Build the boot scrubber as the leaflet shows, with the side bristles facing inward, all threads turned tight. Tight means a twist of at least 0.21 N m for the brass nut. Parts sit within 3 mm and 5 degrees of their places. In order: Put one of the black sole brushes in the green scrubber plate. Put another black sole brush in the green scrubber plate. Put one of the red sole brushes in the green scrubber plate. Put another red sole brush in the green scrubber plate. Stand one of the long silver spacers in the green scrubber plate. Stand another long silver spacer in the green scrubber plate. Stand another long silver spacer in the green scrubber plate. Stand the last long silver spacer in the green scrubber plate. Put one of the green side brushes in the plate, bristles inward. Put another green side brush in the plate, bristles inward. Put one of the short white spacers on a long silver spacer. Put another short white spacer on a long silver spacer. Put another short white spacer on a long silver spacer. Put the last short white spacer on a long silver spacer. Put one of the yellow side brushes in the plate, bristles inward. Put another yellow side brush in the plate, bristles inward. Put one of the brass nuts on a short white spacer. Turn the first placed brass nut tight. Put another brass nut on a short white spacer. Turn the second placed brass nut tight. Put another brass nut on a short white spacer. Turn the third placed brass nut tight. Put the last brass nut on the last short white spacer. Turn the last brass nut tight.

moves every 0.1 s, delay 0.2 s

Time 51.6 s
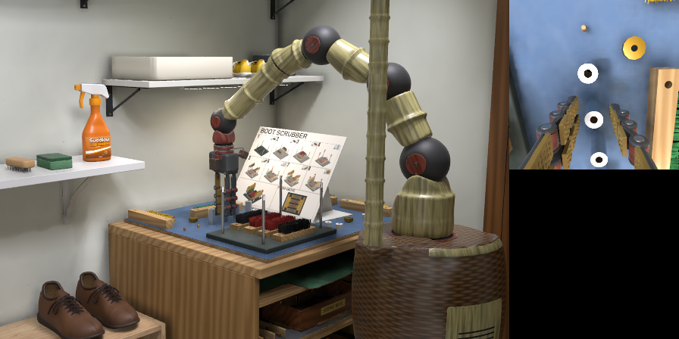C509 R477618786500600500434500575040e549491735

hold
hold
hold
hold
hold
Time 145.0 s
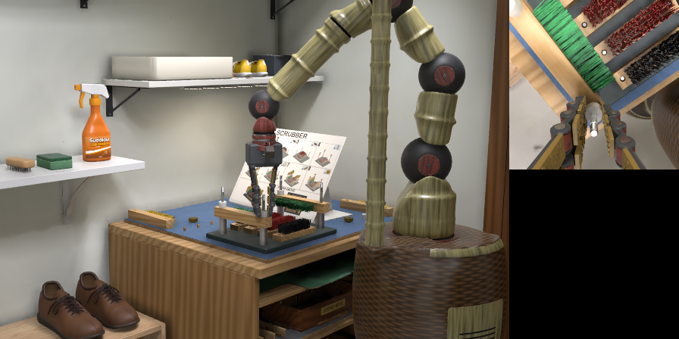C509 R507599705500600500598500520020e586463694

hold
hold
hold
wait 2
R502498499
hold
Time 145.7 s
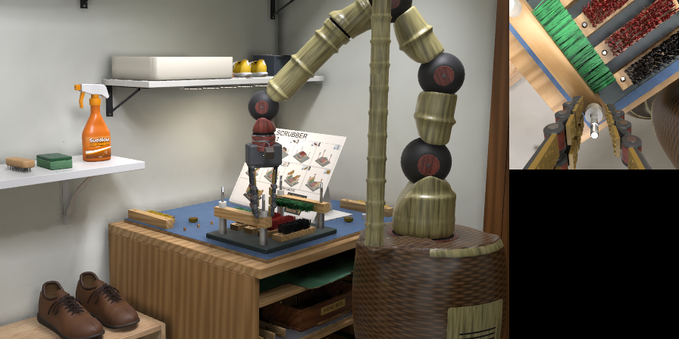C509 R506600705500600500598500520032e586464694

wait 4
R501498500
hold
hold
hold
R502486500
R502472500
R503455502
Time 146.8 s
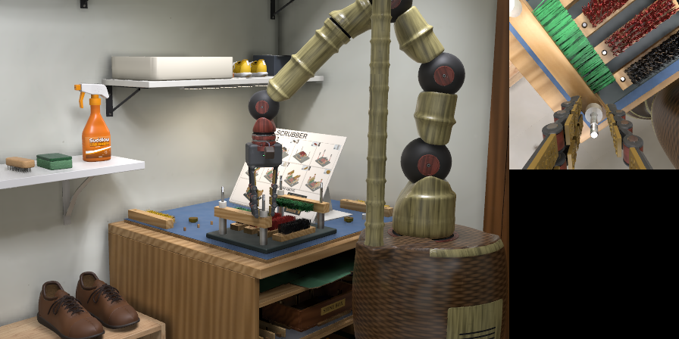C509 R507599705500600500598500520032e587463693

R507450506499501501500
R519459520499501502500
R533475534499501503508
R543489543499500502500
R546495544500500502500
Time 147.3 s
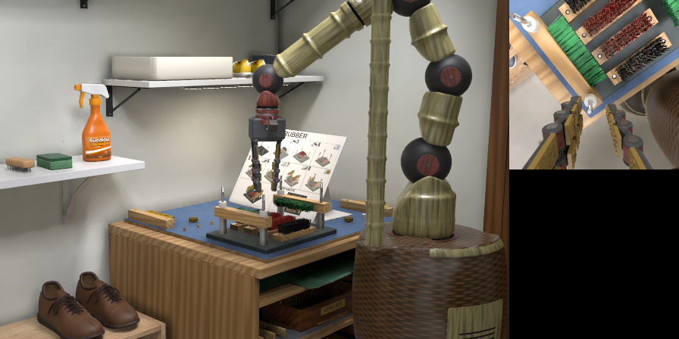C509 R511580710498600499598502519032e604459692

R546499544500500501500
R546500543500501501500
R547500544501501501500
R547500544501501502500
R547500544
